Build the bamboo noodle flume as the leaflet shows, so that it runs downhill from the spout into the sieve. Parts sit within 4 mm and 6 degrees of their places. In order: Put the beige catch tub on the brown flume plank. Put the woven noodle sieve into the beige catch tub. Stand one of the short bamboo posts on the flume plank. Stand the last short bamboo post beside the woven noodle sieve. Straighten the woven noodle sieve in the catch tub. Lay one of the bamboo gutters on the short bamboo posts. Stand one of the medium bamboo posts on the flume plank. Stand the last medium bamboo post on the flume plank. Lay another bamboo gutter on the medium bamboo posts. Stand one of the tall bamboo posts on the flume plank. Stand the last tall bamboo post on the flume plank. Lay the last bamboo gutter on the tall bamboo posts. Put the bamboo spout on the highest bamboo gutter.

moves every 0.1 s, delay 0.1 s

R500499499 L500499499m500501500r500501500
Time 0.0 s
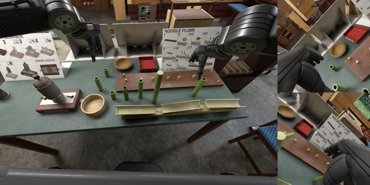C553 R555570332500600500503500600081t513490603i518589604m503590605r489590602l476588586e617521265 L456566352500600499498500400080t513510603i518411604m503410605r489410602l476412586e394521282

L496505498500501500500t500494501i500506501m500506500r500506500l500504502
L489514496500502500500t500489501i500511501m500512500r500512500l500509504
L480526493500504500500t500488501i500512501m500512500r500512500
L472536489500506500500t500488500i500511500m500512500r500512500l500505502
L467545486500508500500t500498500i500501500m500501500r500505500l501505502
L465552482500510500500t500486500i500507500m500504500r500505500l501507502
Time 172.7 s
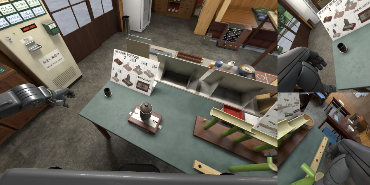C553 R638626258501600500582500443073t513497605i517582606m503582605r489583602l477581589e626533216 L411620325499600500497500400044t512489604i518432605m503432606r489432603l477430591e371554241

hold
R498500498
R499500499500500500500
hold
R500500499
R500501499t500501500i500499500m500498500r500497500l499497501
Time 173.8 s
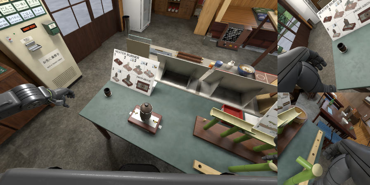C553 R637631256500600500578500437063t513501605i517578606m503575605r489575602l477571592e627534220 L411620325500600500497500400044t512489604i518432605m503432606r489432603l477430591e371554241

R499518499i500497500m500495500r500495500l500497499e504507514
R500512499t500503500i500497500m500495500r500495500l500496500
Rm500495500r500495500l500495500
Rt500503500i500497500m500495500r500495500l500495500
Rt500503500m500495500r500495500l500496500
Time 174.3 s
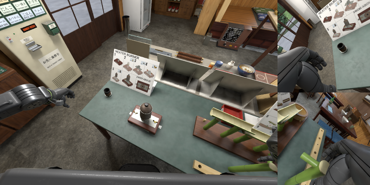C553 R637636256500600500577500437053t513505605i517574606m503567605r489568602l477565592e628536224 L411620325500600500497500400044t512489604i518432605m503432606r489432603l477430591e371554241

Rt500503500i501497500m500495500r500495500l500495500
Rt500503500i501497500m500495500r500495500l500495500
Rt500504500m500495500r500495500l500495500
Ri500496500m500495500r500495500l500495500
Rt500504500i500496500m500494500r500495500l500495500
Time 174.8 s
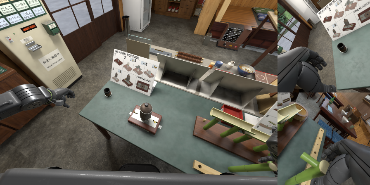C553 R637636256500600500577500437042t513510605i518569606m503560605r489560602l477558592e628536224 L411620325500600500497500400044t512489604i518432605m503432606r489432603l477430591e371554241

Rt500505500i500496500m500494500r500495500l500495500
Rt500506500i500495500m500494500r500495500l500495500
Rt500506500i500494500m500494500r500495500l500495500
Rt500506500i500494500m500494500r500495500l500495500
Rt500507500i500493500m500494500r500495500l500495500
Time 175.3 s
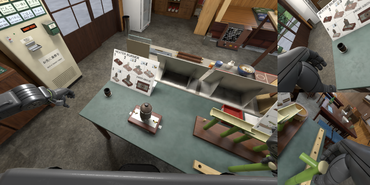C553 R637636256500600500577500437027t513517605i518561606m503552606r489552602l477550592e628536224 L411620325500600500497500400044t512489604i518432605m503432606r489432603l477430591e371554241

Rt500502499i500493499m500499499r500495500l500495500
Ri500493499r500495500l500495500
Ri500494499r500495500
Ri500496500r500495500
Rt499503500i500501500r500499500l500502500
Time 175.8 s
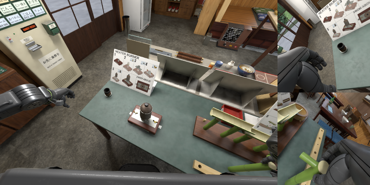C553 R637636256500600500577500437023t513516604i518553605m503552606r489545602l477544592e628536224 L411620325500600500497500400044t512489604i518432605m503432606r489432603l477430591e371554241

Rt500511498i499499499m500497499r500503500l500505500
R499497499500499500500t501517496i499495498m500496498
R499487499500497500500t501520495i499491498m500494498r500502500
R500474499500493500500i500490497m501493497
R500460498501487500500i500488497m501491497r500499500l500499500e486461487
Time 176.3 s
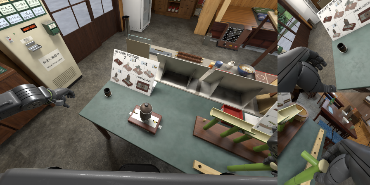C553 R637631256500600500580500440020t513521604i518554605m503552606r489547602l477549592e627533222 L411620325499600500497500400044t512489604i518432605m503432606r489432603l477430591e371554241

R499450498501481500500i500488496e479450484
R499445498500476500500
R499444499500474500500
R499445500500474500500e465453469
R500447500500474500500e462459465
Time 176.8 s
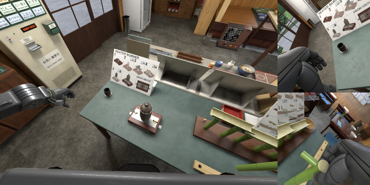C553 R637612256500600500594500465020t513520604i518553605m503551606r489546602l476547592e617513214 L411620325499600500497500400044t512489604i518432605m503432606r489432603l477430591e371554241

R500449501500474500500e460463465
R501450502500474500500e459472462
R501451504500473500500e462484457
R501453506500474500500e469504448
R502454508500474500500e479526443
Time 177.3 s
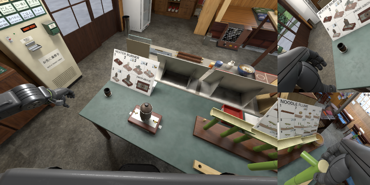C553 R637593258500600500600500500020t513520604i518553605m503551606r489546602l476547592e603504198 L411620325500600500497500400044t512489604i518432605m503432606r489432603l477430591e371554241

R503457511501474500500e489540446
R504459514501473501500e496542460
R504462518500473500500e503539473
R505466523500473500500e512539486
R505470529500473500500e518533497
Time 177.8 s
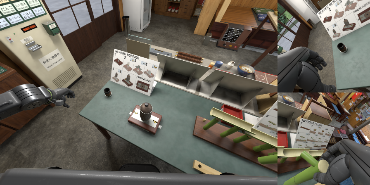C553 R638577265500600500594500535020t513520604i518553605m503551606r489546602l476547592e601518183 L411620325500600500497500400044t512489604i518432605m503432606r489432603l477430591e371554241

R505476533500473500500e522525508
R506482537500473500500
R506489538500474500500
R506493540501474500500
R504496540501474500500
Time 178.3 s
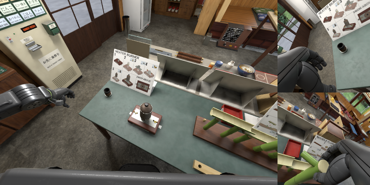C553 R640570279499600499575501566020t513520604i518553605m503551606r489546602l476547592e610526189 L411620325500600500497500400044t512489604i518432605m503432606r489432603l477430591e371554241

R503498540501474500500
R500499540501474500500e522509530
R498500541501474500500e521509530
R495500540501474500500
R492500540501474500500
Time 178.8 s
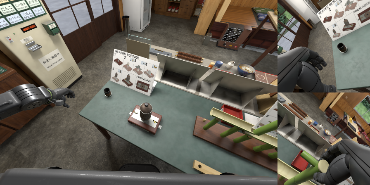C553 R640570295499600499547501588020t513520604i518553605m503551606r489546602l476547592e619530200 L411620325500600500497500400044t512489604i518432605m503432606r489432603l477430591e371554241

R489499539501474500500
R486499538501473500500
R484499537501474500500
R481499536501474500500
R479499535501474500500
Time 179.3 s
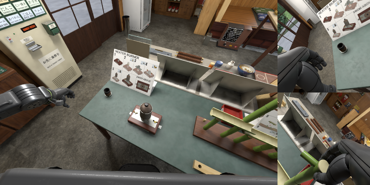C553 R635570310499600499513501599020t513520604i518553605m503551606r489546602l476547592e626537214 L411620325499600500497500400044t512489604i518432605m503432606r489432603l477430591e371554241

R477501534500474500500
R476503533500474500500
R475508532500474500500
R476514530501474500500
R477521528501474500500
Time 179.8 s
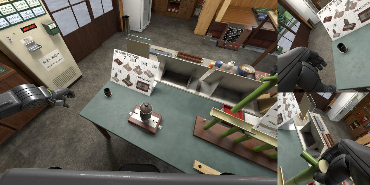C553 R625573325499600499474501597020t513520604i518553605m503551606r489546602l476547592e630545230 L411620325499600500497500400044t512489604i518432605m503432606r489432603l477430591e371554240

R480527524501474500500
R482533521500473500500
R485538517500473500500
R488542514500474500500
R491545510501474500500
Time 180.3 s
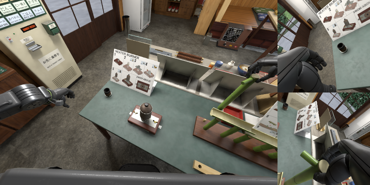C553 R620585332500600498444501583020t513520604i518553605m503551606r489546602l476547592e630552242 L411620325500600500497500400044t512489604i518432605m503432606r489432603l477430591e371554240

R493546507501474500500
R494549505501474500500
R495551503500474500500
R497553502500474500500e492519526
R498555500500474499500e490522525
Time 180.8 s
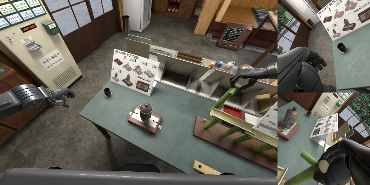C553 R618605335500600499419500558020t513520604i518553605m503551606r489546602l476547592e627560251 L411620325500600500497500400044t512489604i518432605m503432606r489432603l477430591e371554240

R499552500500476499500e489521525
R499547499500479499500
R499533498500486500500
R499518498
hold
